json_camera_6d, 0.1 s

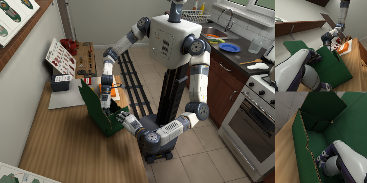R -195 148 1043, -6 83 56, -4 56 -83, 0, tips 14 48 116, 24 45 124, 4 48 123, -12 51 122, -28 53 109. L -64 169 879, -48 23 85, 44 90 1, 78, tips 15 0 124, 21 -92 125, 4 -94 125, -13 -95 122, -27 -95 107. Base. Camera 1654, 5 -77 -64
{"right": {"position": [-0.195, 0.148, 1.043], "rotation": [0.997, 0.074, -0.004, -0.044, 0.556, -0.830], "gripper": 0.000, "thumb": [0.014, 0.048, 0.116], "index": [0.024, 0.045, 0.124], "middle": [0.004, 0.048, 0.123], "ring": [-0.012, 0.051, 0.122], "little": [-0.028, 0.053, 0.109]}, "left": {"position": [-0.064, 0.169, 0.879], "rotation": [0.760, -0.376, 0.530, 0.439, 0.898, 0.007], "gripper": 0.078, "thumb": [0.015, 0.000, 0.124], "index": [0.021, -0.092, 0.125], "middle": [0.004, -0.094, 0.125], "ring": [-0.013, -0.095, 0.122], "little": [-0.027, -0.095, 0.107]}, "base": [0.000, 0.000, 0.000]}

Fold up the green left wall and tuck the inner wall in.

{"right": {"position": [-0.195, 0.151, 1.049], "rotation": [0.998, 0.070, -0.008, -0.046, 0.565, -0.824], "gripper": 0.000, "thumb": [0.010, 0.042, 0.118], "index": [0.026, 0.051, 0.126], "middle": [0.004, 0.049, 0.125], "ring": [-0.012, 0.051, 0.122], "little": [-0.027, 0.053, 0.109]}, "left": {"position": [-0.079, 0.158, 0.892], "rotation": [0.761, -0.377, 0.529, 0.440, 0.898, 0.007], "gripper": 0.056, "thumb": [0.015, -0.013, 0.124], "index": [0.021, -0.080, 0.125], "middle": [0.004, -0.082, 0.125], "ring": [-0.013, -0.083, 0.122], "little": [-0.027, -0.084, 0.109]}, "base": [0.000, 0.000, 0.000]}
